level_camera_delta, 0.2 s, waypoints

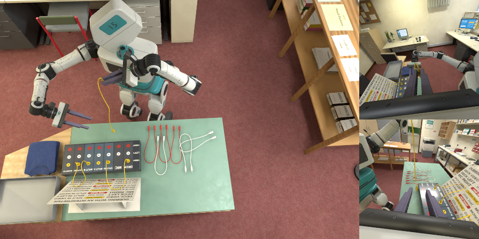R -482 1240 469, 86 50 -12, -14 0 -99, 44. L -312 929 554, -87 49 -4, -4 0 100, 11. Base. Camera 1507, 2 93 37, 100 -2 0

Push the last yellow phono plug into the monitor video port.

R499500501500500500500 L499500501500500500489 B500500532
